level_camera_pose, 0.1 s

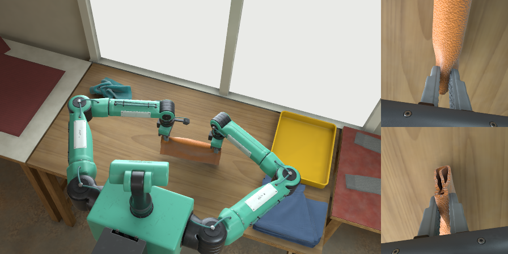R 176 1640 1071, 0 100 -2, -29 -1 -96, 13. L -62 1639 1136, -1 100 0, -29 0 -96, 13. Base. Camera 1780, 3 81 59, 100 -3 0
R544910518500600498471499404013 L485910534499600500471500404013 B500500500

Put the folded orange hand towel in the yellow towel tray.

R545909518500600499473499404007 L485908534499600500473499404006
